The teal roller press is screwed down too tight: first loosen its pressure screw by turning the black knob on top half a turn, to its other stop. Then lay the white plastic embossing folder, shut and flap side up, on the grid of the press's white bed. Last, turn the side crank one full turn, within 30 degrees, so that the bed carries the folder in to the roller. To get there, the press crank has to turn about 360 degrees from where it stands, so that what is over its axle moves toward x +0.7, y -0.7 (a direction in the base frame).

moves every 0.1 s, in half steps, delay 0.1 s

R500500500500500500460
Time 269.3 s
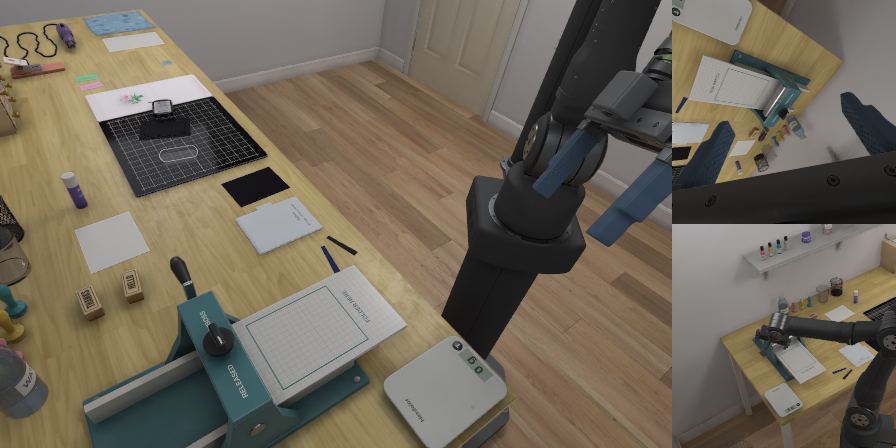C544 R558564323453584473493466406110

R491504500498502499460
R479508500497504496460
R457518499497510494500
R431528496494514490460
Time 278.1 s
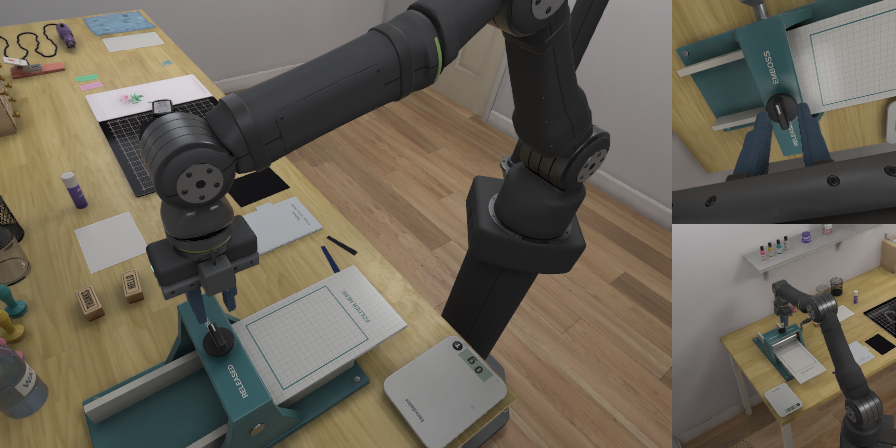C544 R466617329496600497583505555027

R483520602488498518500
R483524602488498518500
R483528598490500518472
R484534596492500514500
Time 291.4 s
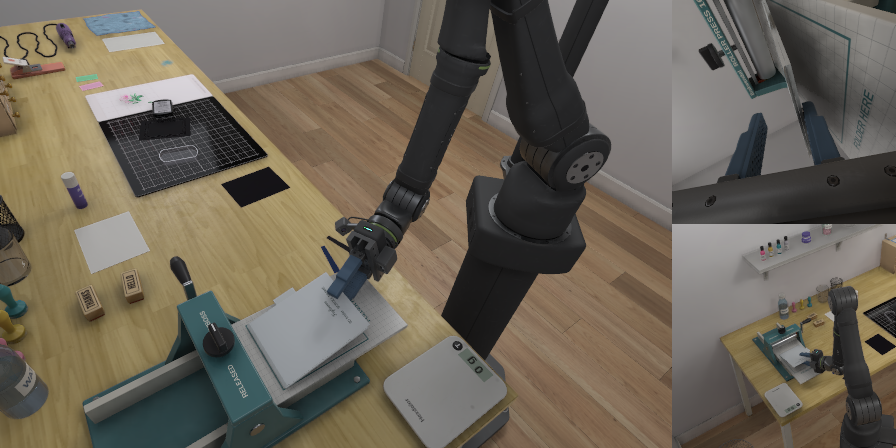C544 R507640349447530421527595519038

R500500500501500498500
R498504499504500493500
R499506497509500487500
R499510497515500481500
R500512500518500476500
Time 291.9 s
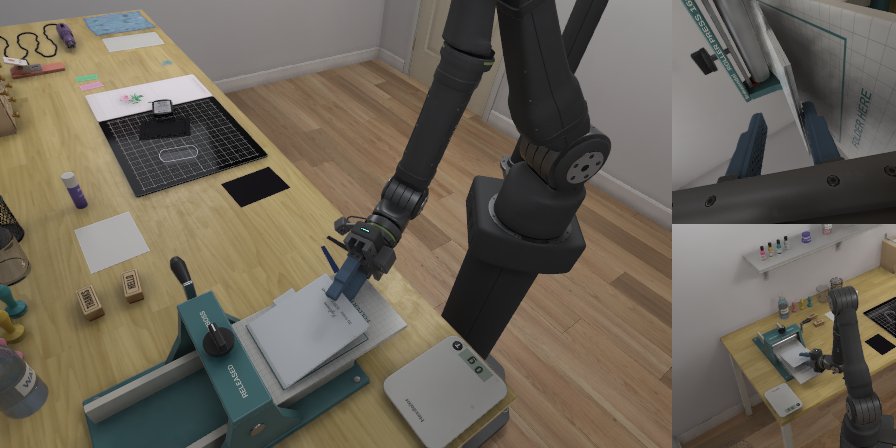C544 R507641348449537423532592523038

R501516503519500474500
R504516502516500475500
R507514504514500478500
R510510508512500482500
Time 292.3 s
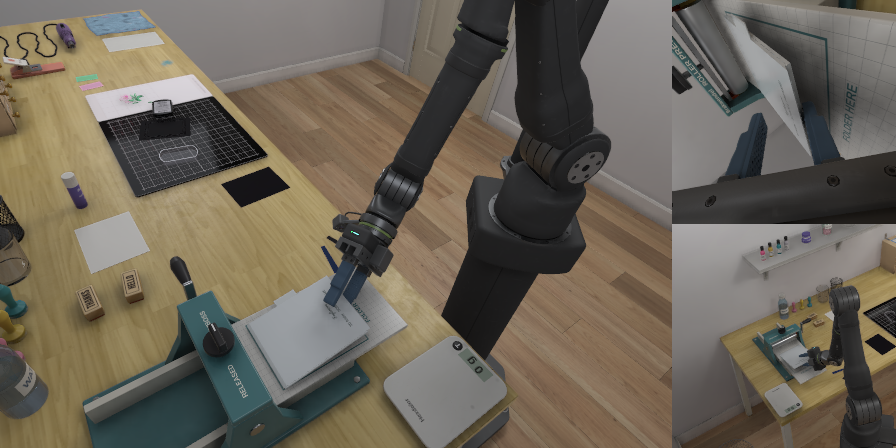C544 R507644349457555428548581533038

R511506508509500487500
R511504508507500492500
R515502510506500494500
R517500511505500496500
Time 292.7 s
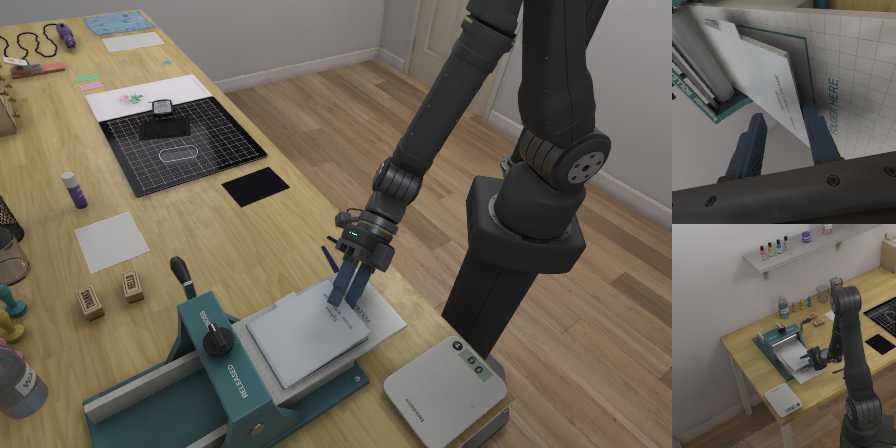C544 R509645350462563432555575538038

R518500512503500495500
R518500512
R513500509501500498500
hold
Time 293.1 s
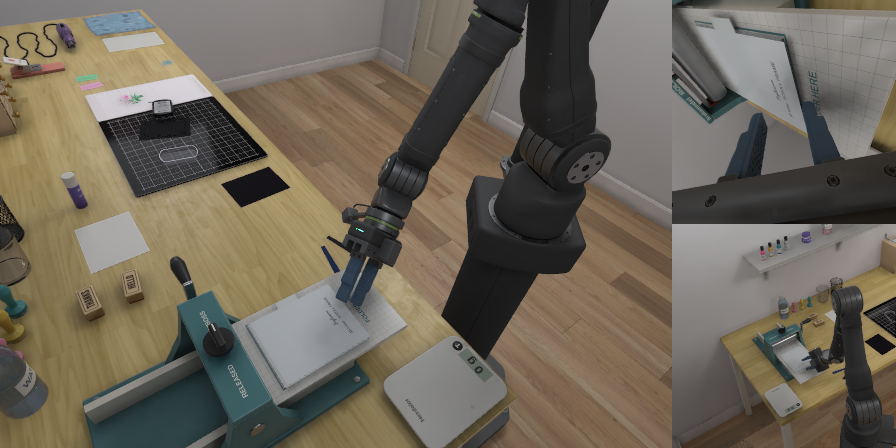C544 R513645353464565433557572539038

hold
hold
R502490501502500496500
R503474504504498493504
R498450508506498485500
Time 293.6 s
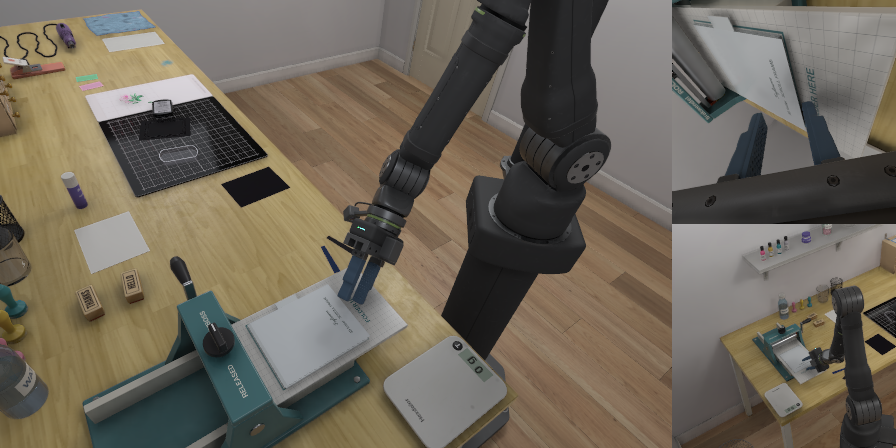C544 R514644353465566434558571540038

R483440514509498480500
R449446522512498479500
R419462526512498479500
R404476529511498481500
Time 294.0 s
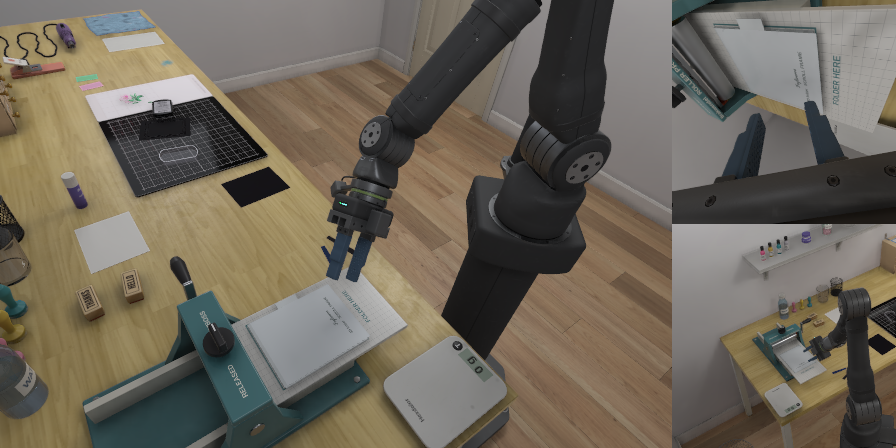C544 R507633357475574438566560545042

R404480529511500481500
R400482529511500481500
R400480528510498482500
R400480529510498482500
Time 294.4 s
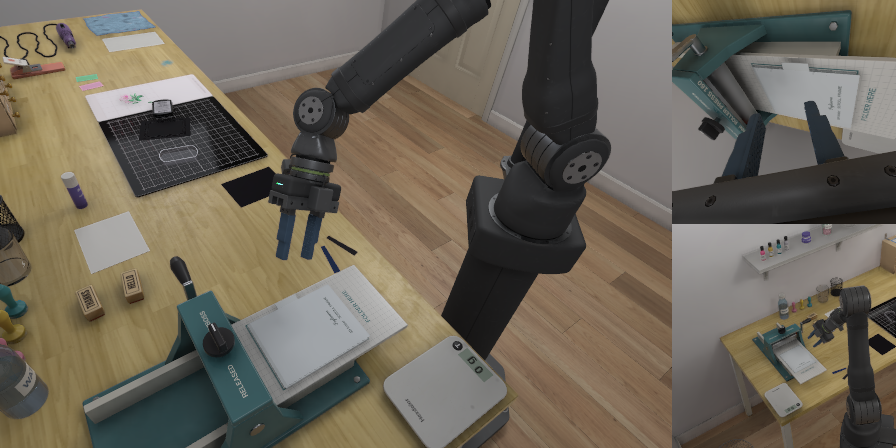C544 R486629363487581443573547550042

R402480528508498482500
R402482524508498482500
R402482517509500484500
R403484502507500488500
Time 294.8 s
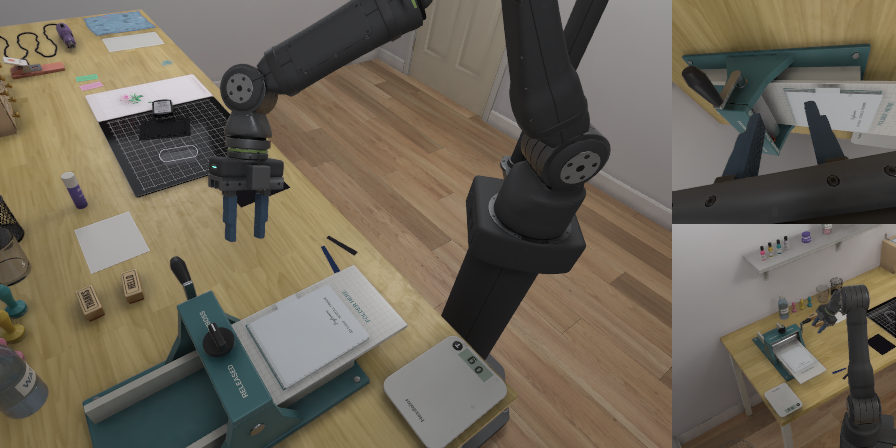C544 R466624368499585448577534554042

R405490487505500491500
R414502466
R429512454501500498500
R454530452
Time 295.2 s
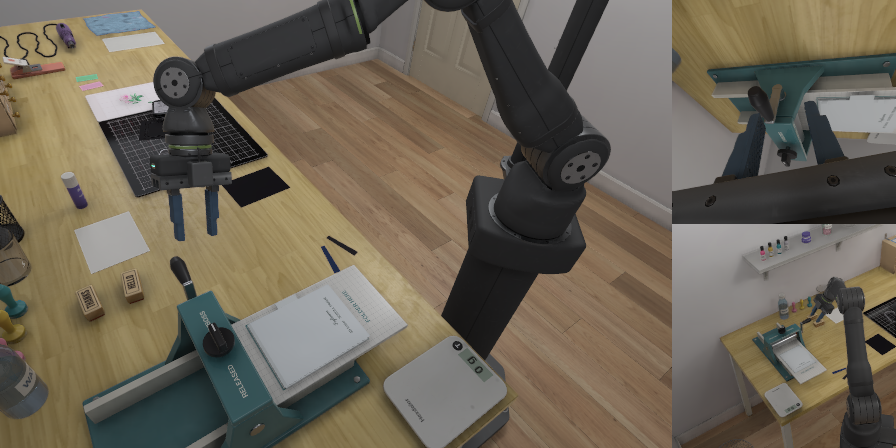C544 R447623364504587451579527555042

R476542457
R493548467499500502500
R499546472
R503536479
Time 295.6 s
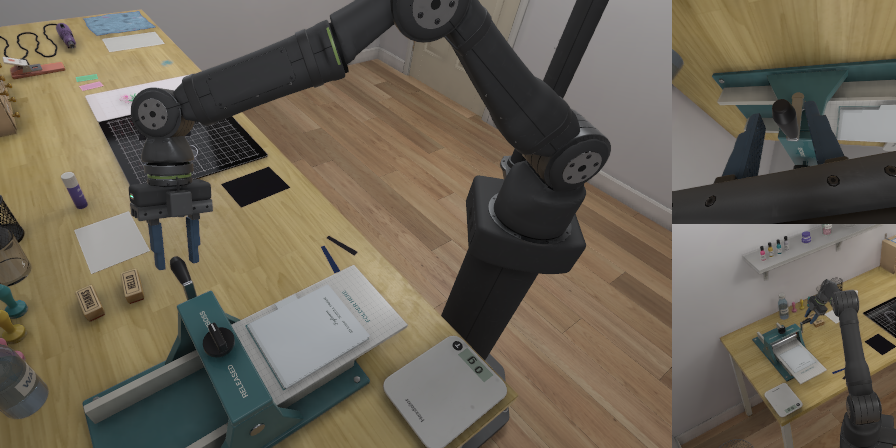C544 R443632356504587451579527555042

R501524487
R501512494
hold
hold
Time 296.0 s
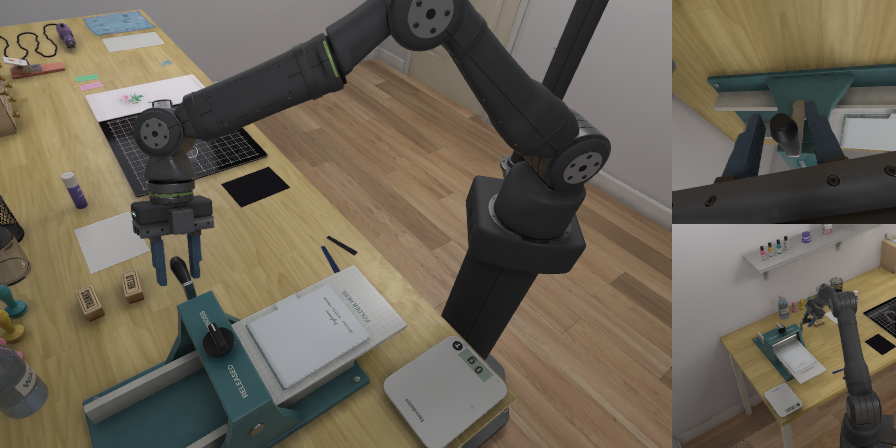C544 R443636354504587451579527555042

R500500500500500500478
hold
hold
hold
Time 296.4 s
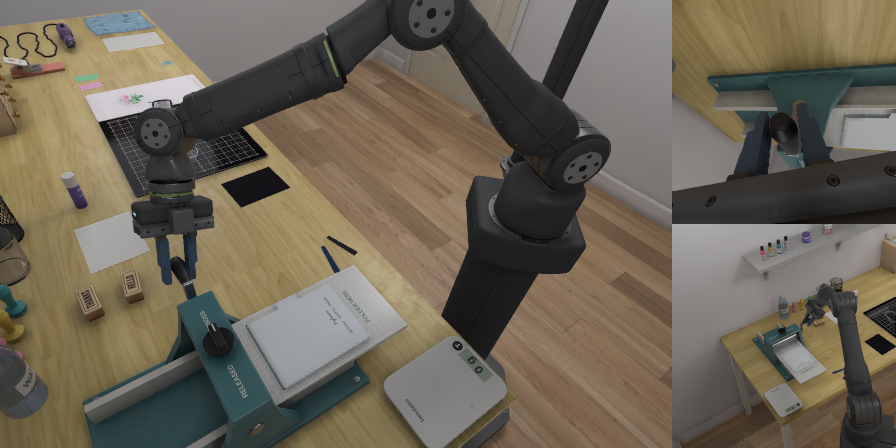C544 R443636354504587451579527555023

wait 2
R483500489
R469500478
R454508468
R450518466
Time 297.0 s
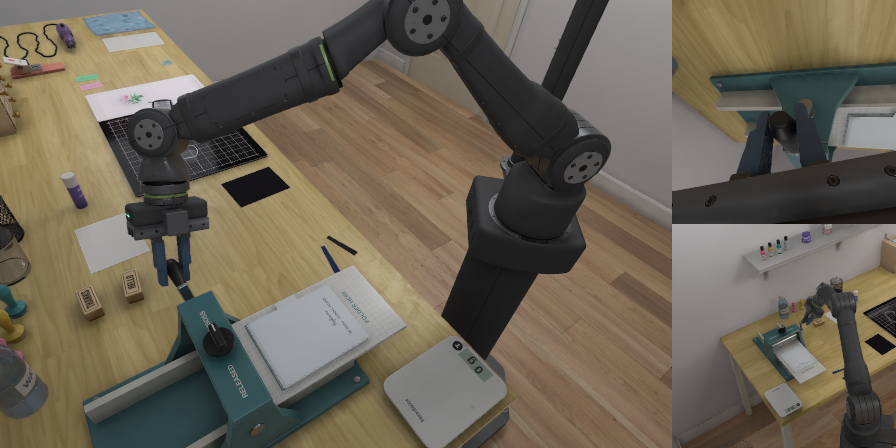C544 R441636352505587452579526555023

R452532467497500505507
R462540474
R473548483
R482558488
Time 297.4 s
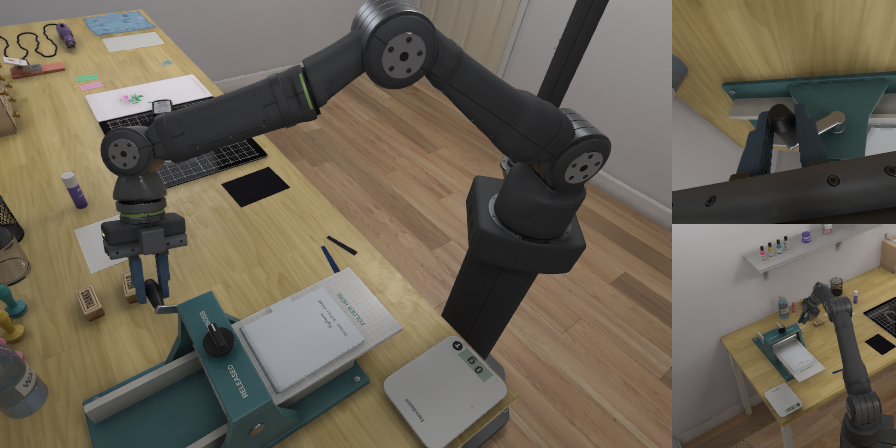C544 R433642347505587452579526555023

R495562497
R507564504
R520562513
R533558523
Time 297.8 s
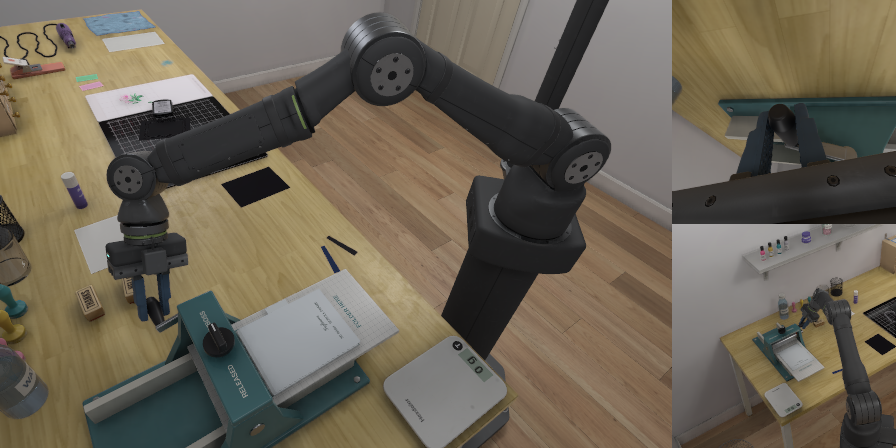C544 R432653346504587451579528555023

R546544532
R558526541
R561506543
R562496545
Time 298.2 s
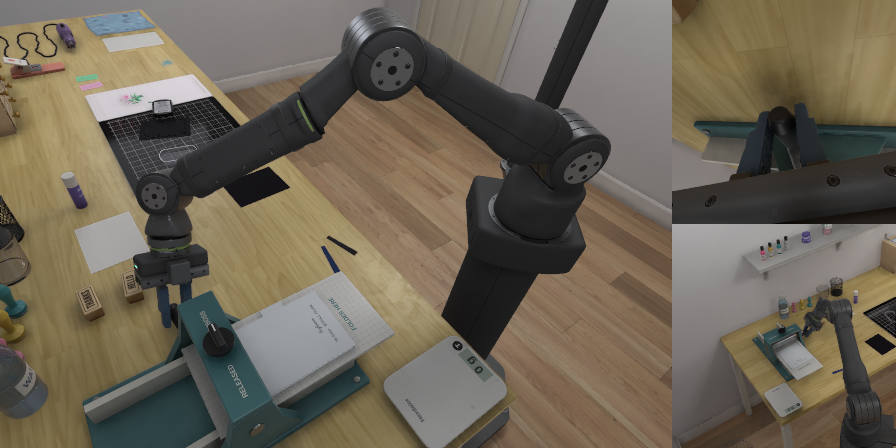C544 R439663351504587451579528555023

R558488543
R556482540
R543474533500500500500
R537464527
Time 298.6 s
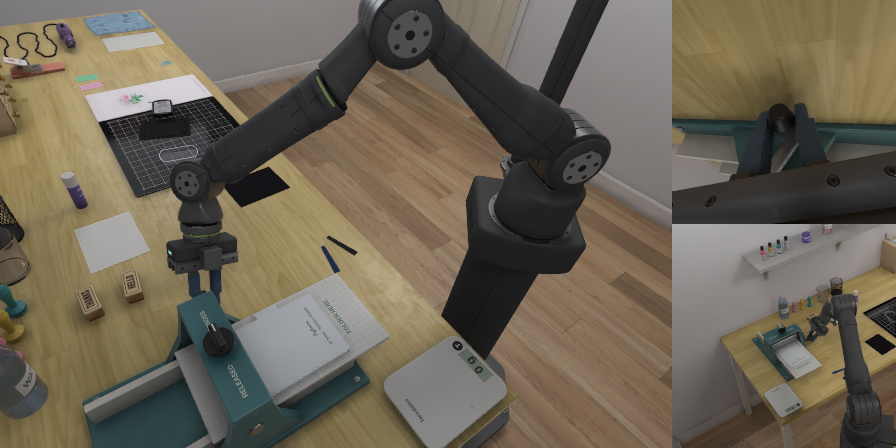C544 R450661359503587451579528555023

R526454519
R516444513
R503434504
R491428495
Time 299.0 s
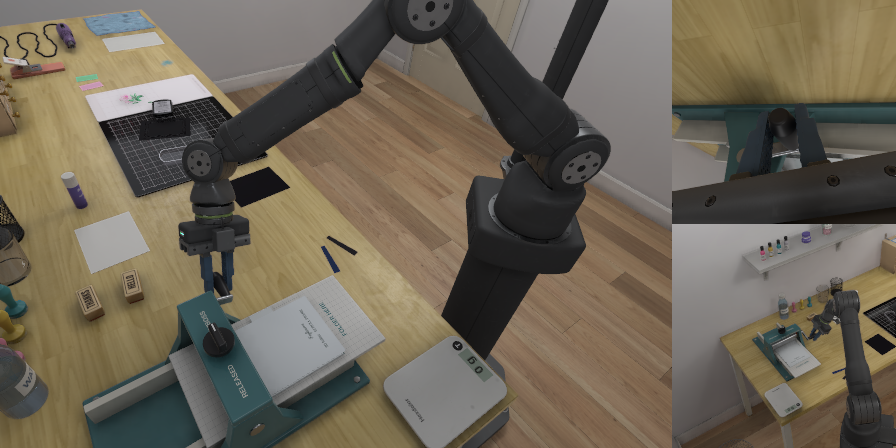C544 R455652362504587451579527555023

R476428485
R463438475
R450452466
R442468461
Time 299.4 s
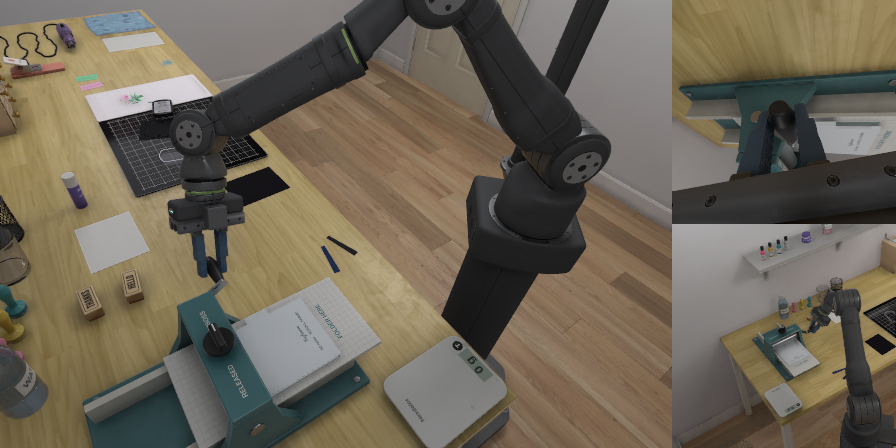C544 R453639361506588452580524555023

R447486464
R459496471
R476502482
hold
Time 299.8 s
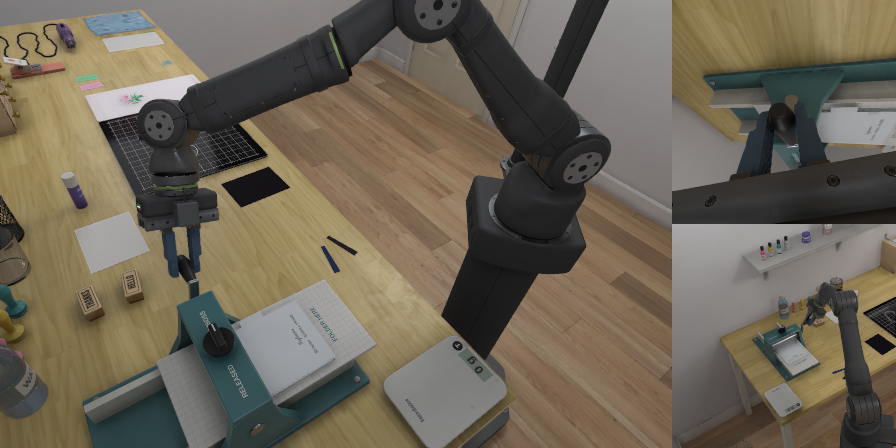C544 R445634355505587452579526555023

hold
hold
R500500500500500500500
hold
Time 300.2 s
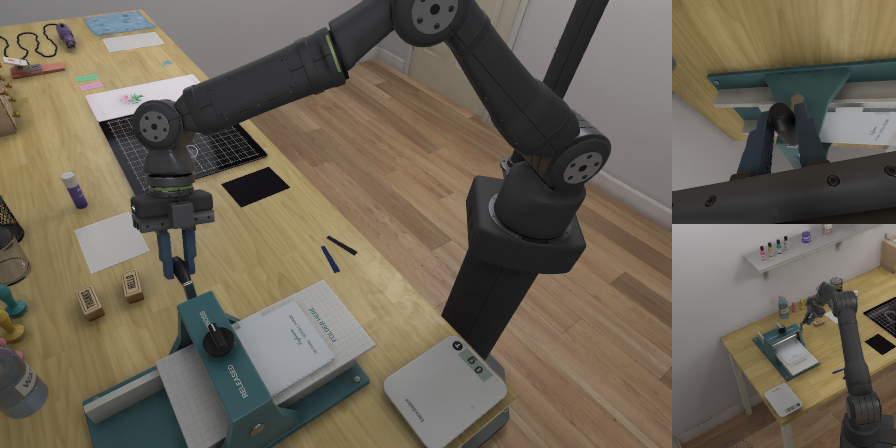C544 R444634354505587452579526555023

hold
hold
R500500500500500500527
hold
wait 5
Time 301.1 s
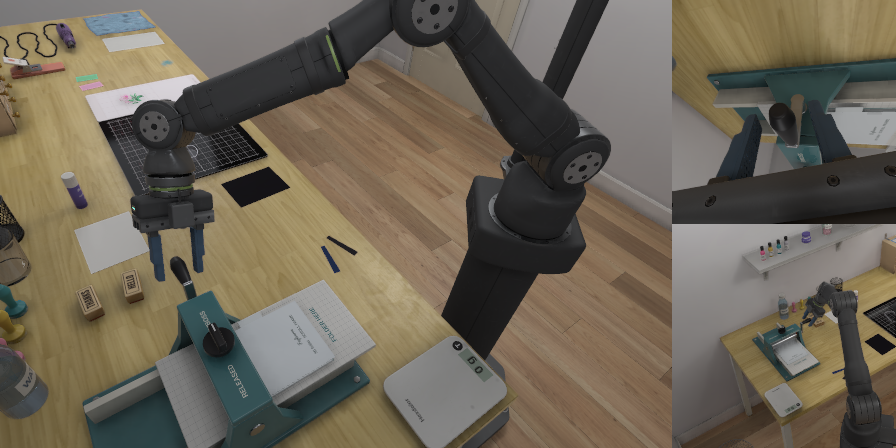C544 R444634354505587452579526555050

R499496502
R495488504499500502500
R494470515498500504500
R497454526
R504440539
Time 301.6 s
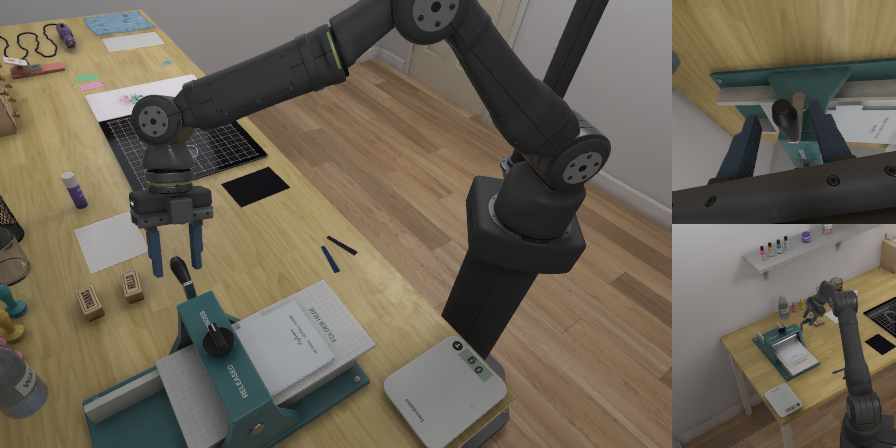C544 R443631356504587451579527555050

R511436542
R520432550
R531434556
R538434560
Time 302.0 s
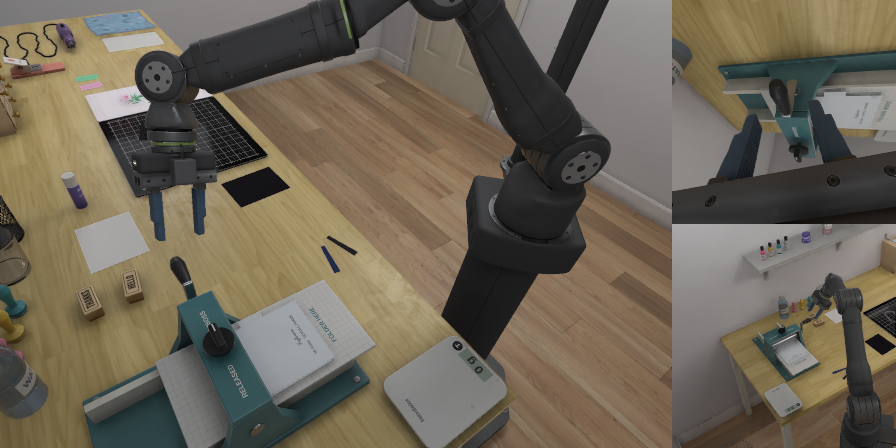C544 R445618364503587451579528555050

R538438560
R535444553
R531450547
R522466530
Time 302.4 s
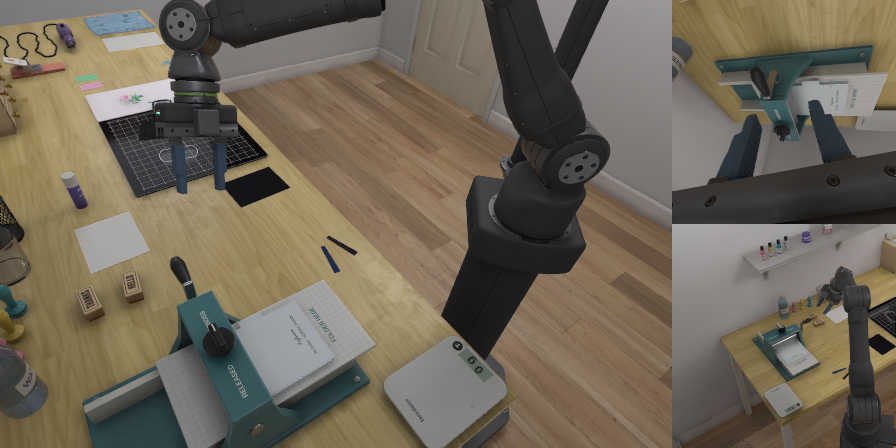C544 R453605377503587451579528555050

R514478521
R507492508
R503498504
hold
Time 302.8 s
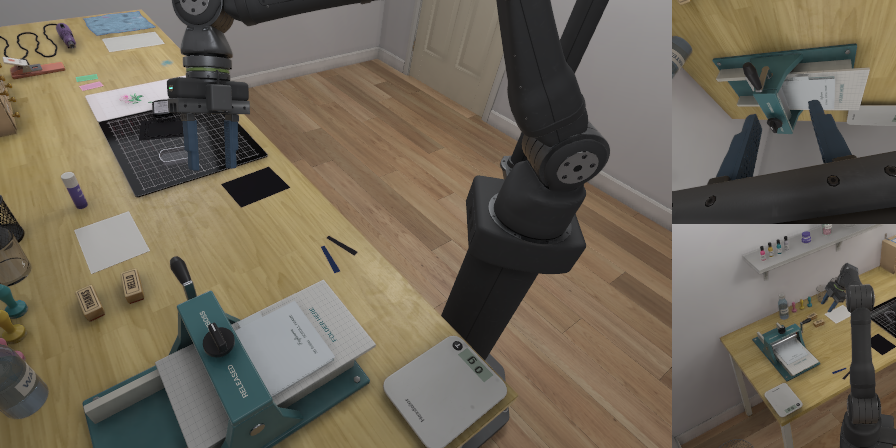C544 R456600381503587451579528555050

hold
hold
hold
hold
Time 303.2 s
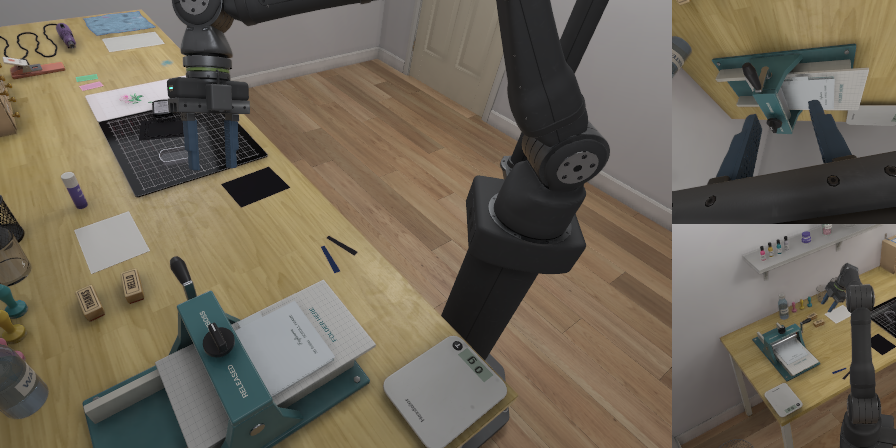C544 R456600381503587451579528555050

hold
hold
hold
hold
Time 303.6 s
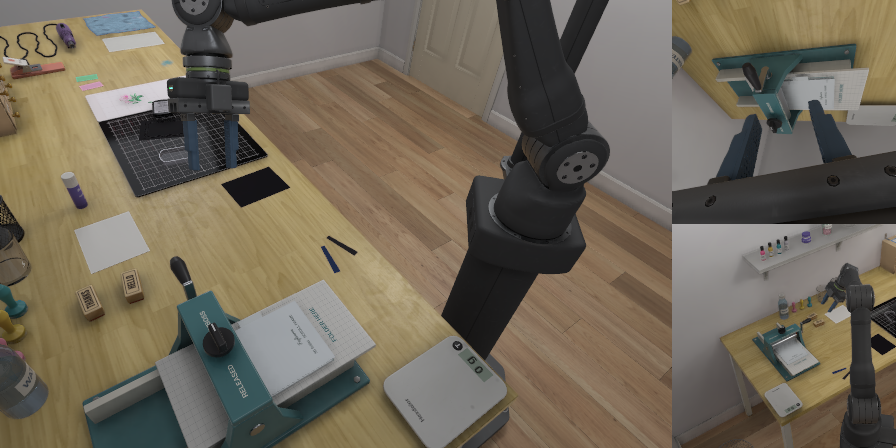C544 R456600381503587451579528555050

done
